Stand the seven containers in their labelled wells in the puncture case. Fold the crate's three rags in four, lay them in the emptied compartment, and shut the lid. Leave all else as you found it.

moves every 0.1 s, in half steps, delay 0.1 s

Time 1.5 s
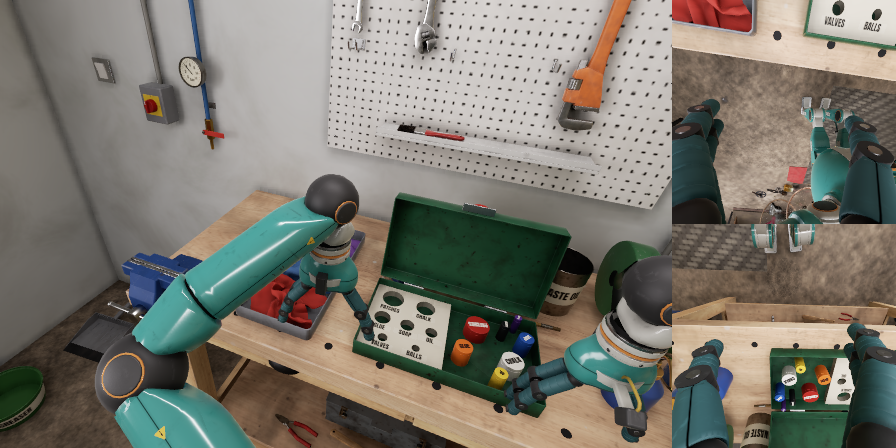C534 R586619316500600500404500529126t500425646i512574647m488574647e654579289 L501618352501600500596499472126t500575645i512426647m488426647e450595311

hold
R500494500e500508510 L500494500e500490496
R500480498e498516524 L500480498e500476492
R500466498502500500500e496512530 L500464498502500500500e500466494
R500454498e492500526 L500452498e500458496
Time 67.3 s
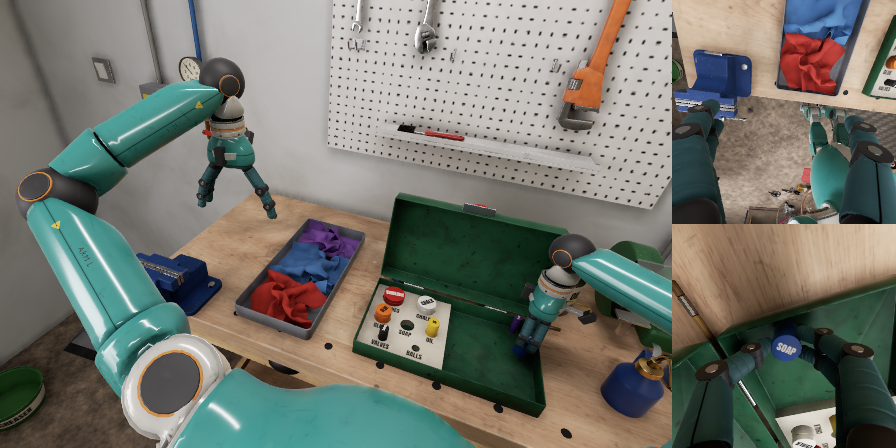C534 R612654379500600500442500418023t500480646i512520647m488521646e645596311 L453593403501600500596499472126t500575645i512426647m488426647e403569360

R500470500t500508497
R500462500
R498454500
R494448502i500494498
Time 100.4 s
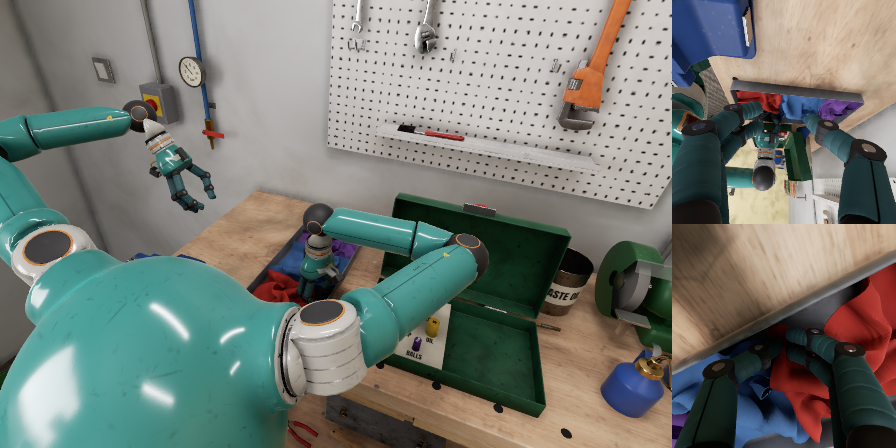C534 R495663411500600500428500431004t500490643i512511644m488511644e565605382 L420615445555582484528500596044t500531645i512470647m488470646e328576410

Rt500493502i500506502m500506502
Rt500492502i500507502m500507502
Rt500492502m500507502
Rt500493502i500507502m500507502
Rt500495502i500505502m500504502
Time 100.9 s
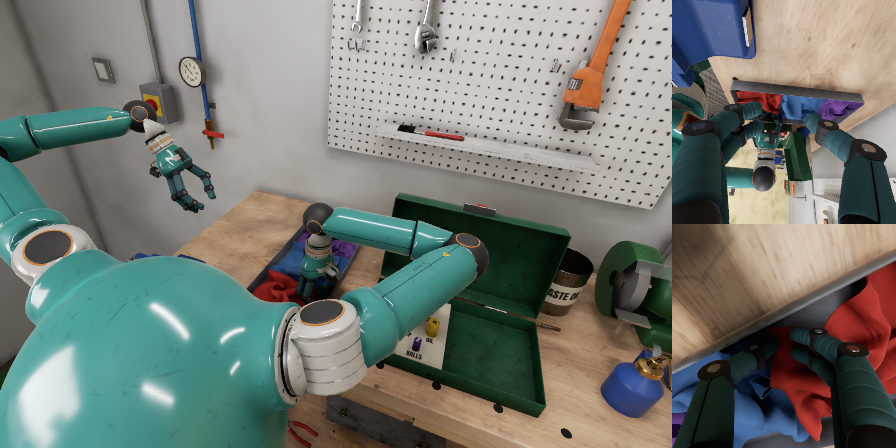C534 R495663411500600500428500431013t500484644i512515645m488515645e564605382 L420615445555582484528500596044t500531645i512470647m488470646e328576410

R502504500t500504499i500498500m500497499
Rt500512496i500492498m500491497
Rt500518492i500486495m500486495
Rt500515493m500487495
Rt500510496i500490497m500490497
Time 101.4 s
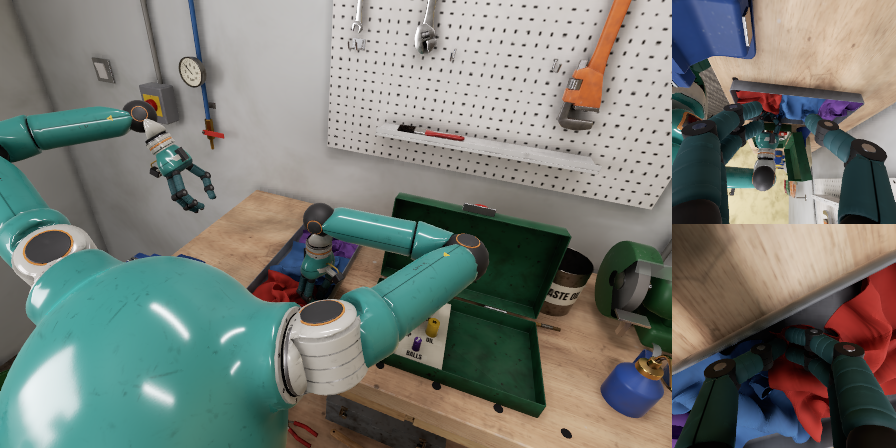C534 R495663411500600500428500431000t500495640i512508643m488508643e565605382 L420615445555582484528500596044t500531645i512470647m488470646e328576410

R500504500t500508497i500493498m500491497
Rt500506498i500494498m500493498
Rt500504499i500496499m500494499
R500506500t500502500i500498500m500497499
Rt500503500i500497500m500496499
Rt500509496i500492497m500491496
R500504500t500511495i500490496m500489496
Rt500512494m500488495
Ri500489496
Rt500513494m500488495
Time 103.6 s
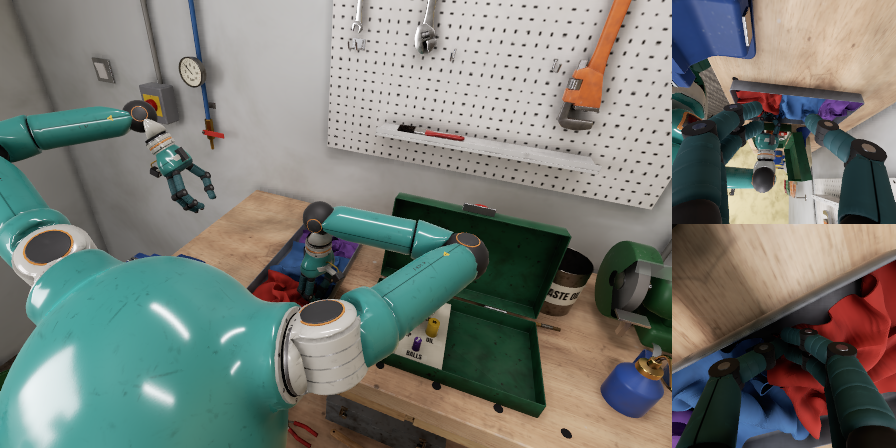C534 R495661411500600500428500431000t500495642i512505644m488507645e564604382 L420615445555582484528500596044t500531645i512470647m488470646e328576410

R498476500
R498472500500498500500t500514493
R496468500500494500500
R496466500500490500500
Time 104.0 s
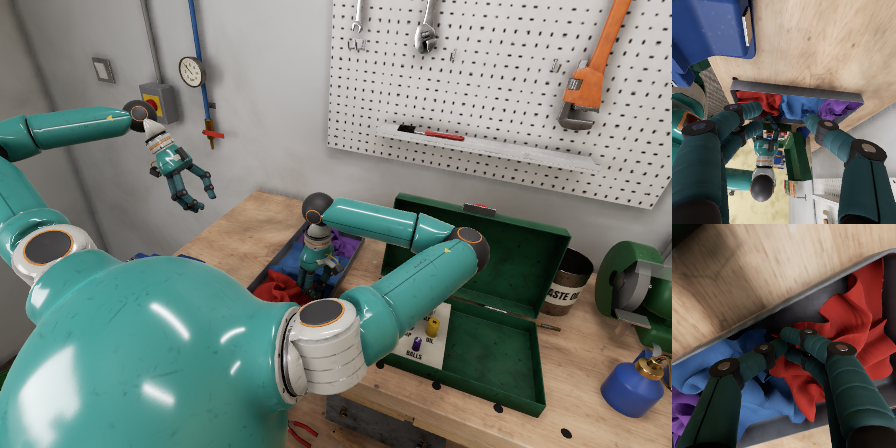C534 R494655411500600500429500430000t500495642i512505645m488507645e564601382 L420615445555582484528500596044t500531645i512470647m488470646e328576410

R494466498500490500500i500489495
R496466498500490500500
R496468498500488500500m500485493
R494466500500488500500
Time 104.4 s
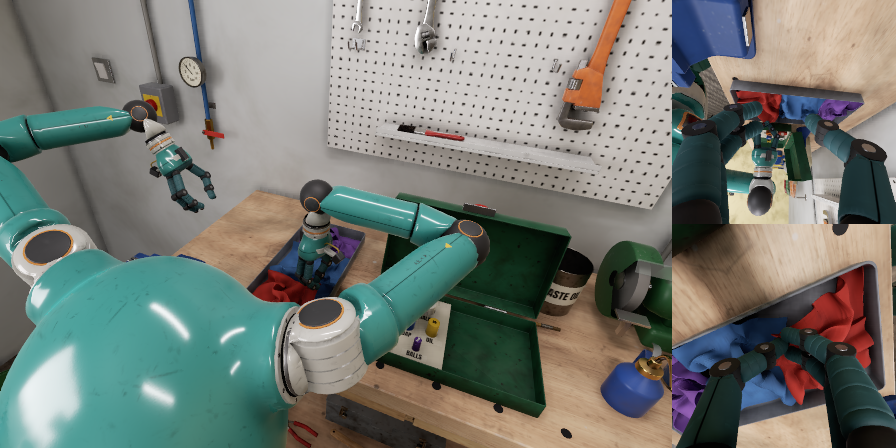C534 R493649411500600500434500425000t500496642i512505645m488507646e563597383 L420615445555582484528500596044t500531645i512470647m488470646e328576410

R494466500500488500500
R496466498498488500500
R496468498500490500500
R496472498500492500500
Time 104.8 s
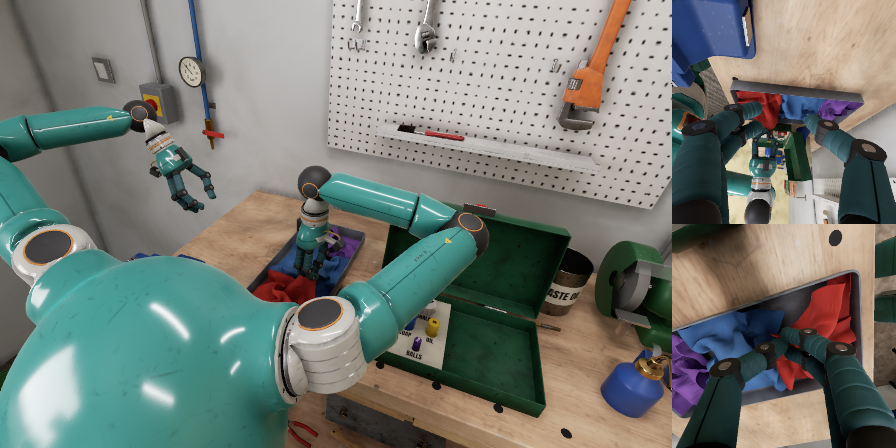C534 R492640410500600500442500419000t500496642i512504645m488507646e562594384 L420615445555582484528500596044t500531645i512470647m488470646e328576410

R496476498500492500500
R498478500500492500500
R498482500500494500500
R498488498500496500500
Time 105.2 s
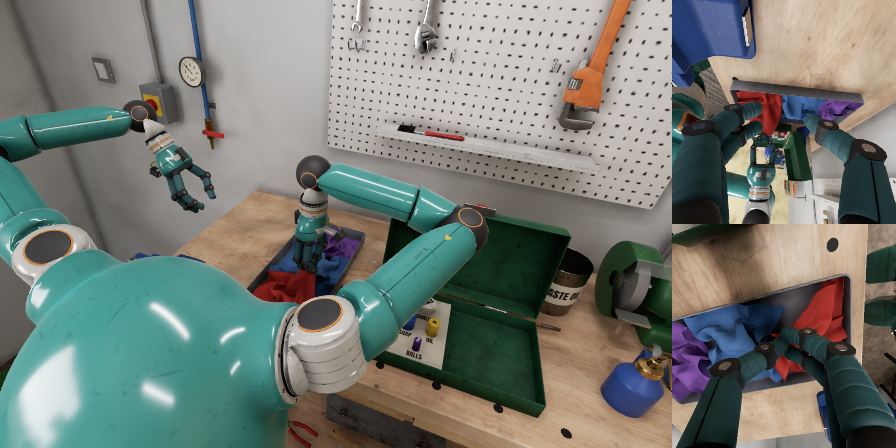C534 R491635410500600500447500415000t500496642i512504645m488507646e561591384 L420615445555582484528500596044t500531645i512470647m488470646e328576410

R498492500
R500494500500498500500
hold
R500500500
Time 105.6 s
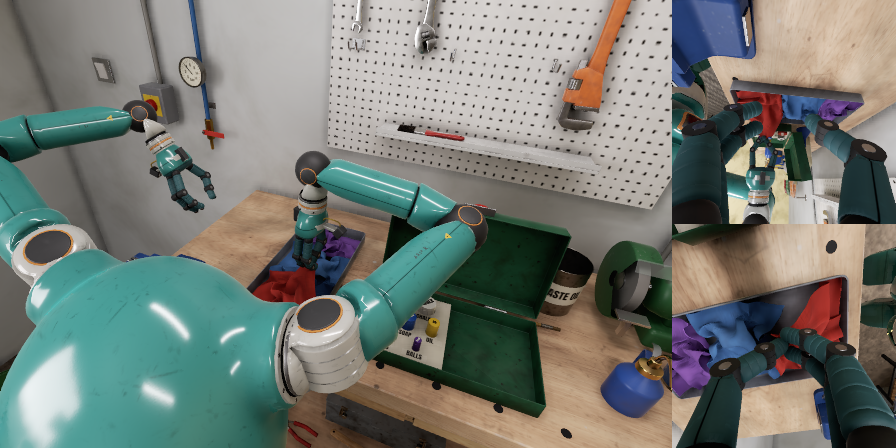C534 R491633410500600500448500414000t500496642i512504645m488507646e561590384 L420615445555582484528500596044t500531645i512470647m488470646e328576410

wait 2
R502500500
R504500498
R508500496
R512500494
R516500492
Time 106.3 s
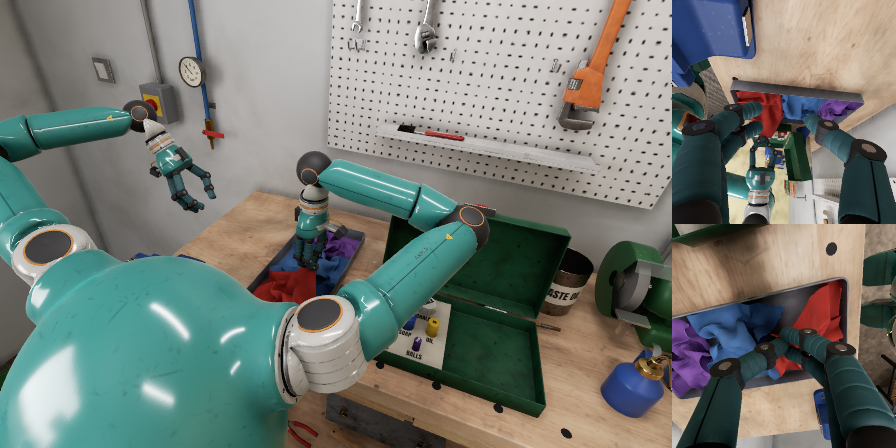C534 R492633409500600500448500414000t500496642i512504645m488507646e561590384 L420615445555582484528500596044t500531645i512470647m488470646e328576410

R518500490e512494482
R524500490e516492476
R528500490
R530500486
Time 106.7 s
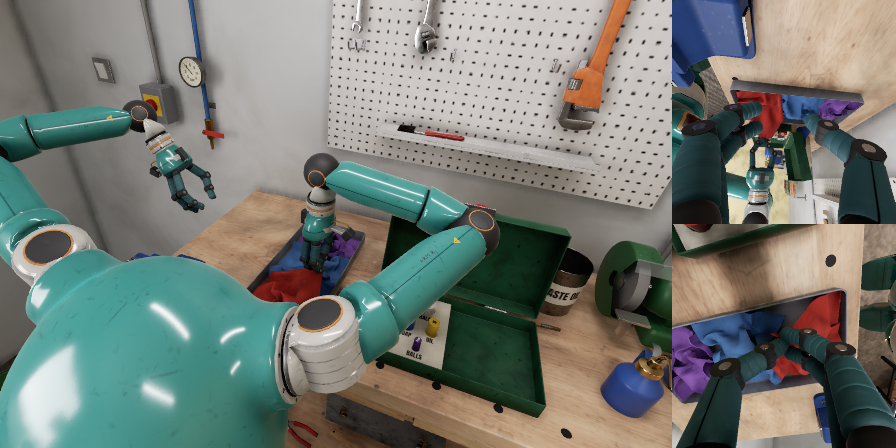C534 R496633407500600500448500414000t500496642i512504645m488507646e565589379 L420615445555582484528500596044t500531645i512470647m488470646e328576410

R532500486
R534502486
R532500486
R532500484500500498500
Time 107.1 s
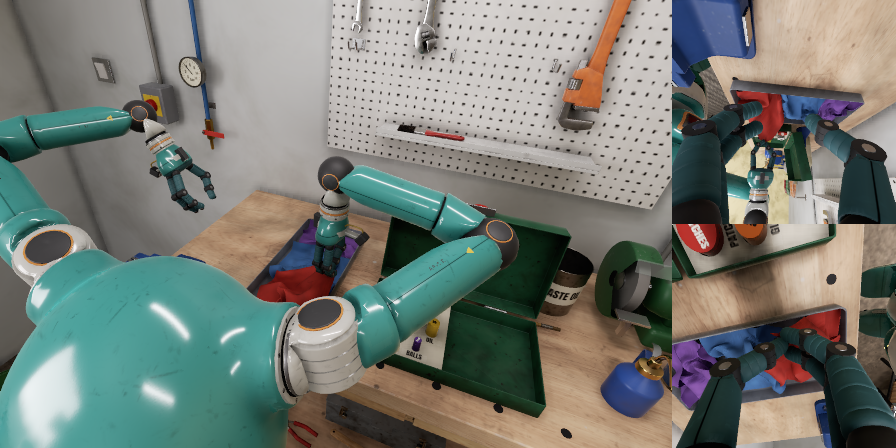C534 R503633404499600500448500414000t500496642i512504645m488507646e570589372 L420615445555582484528500596044t500531645i512470647m488470646e328576410

R532500484
R532500486
R530500488
R524500490
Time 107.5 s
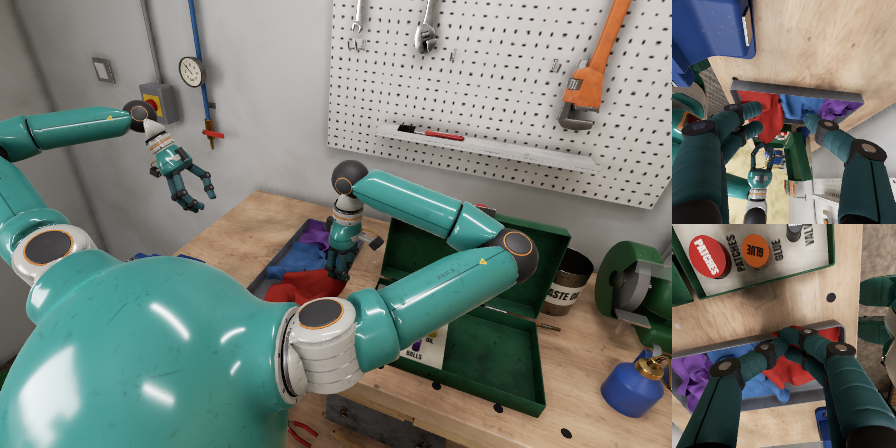C534 R510633401500600501448500414000t500496642i512504645m488507646e574589364 L420615445555582484528500596044t500531645i512470647m488470646e328576410

R520500492
R516500492
R514500494
R510500496t500514492
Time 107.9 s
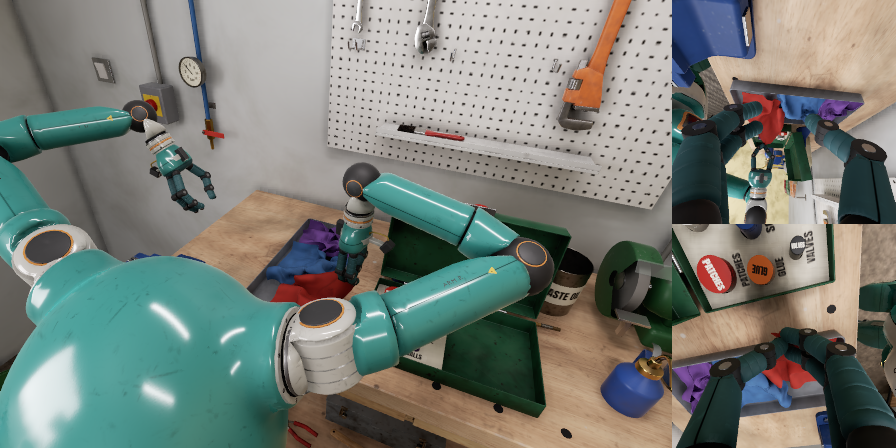C534 R515633399500600500448500414000t500496642i512504645m488507646e576589358 L420615445555582484528500596044t500531645i512470647m488470646e328576410

hold
R502500500
hold
hold
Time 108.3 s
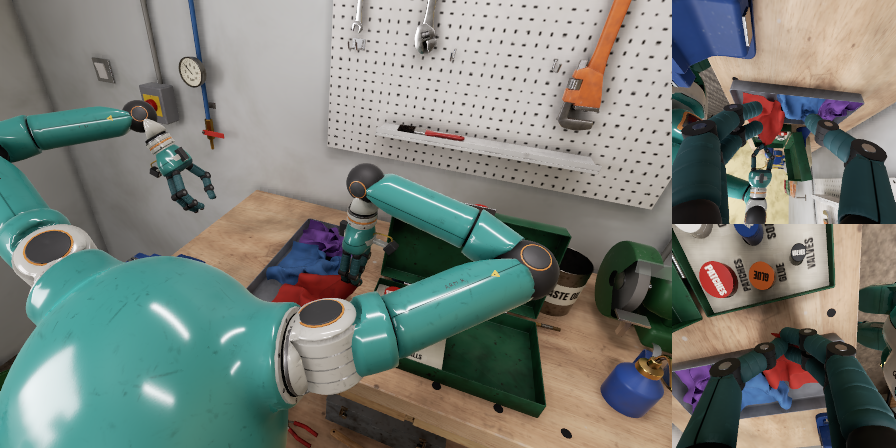C534 R517633399500600500448500414000t500496642i512504645m488507646e577589356 L420615445555582484528500596044t500531645i512470647m488470646e328576410

hold
R498498500
R496496500500502502500
R494492502500506502500
R494488502500508502500
R490484502502510504500
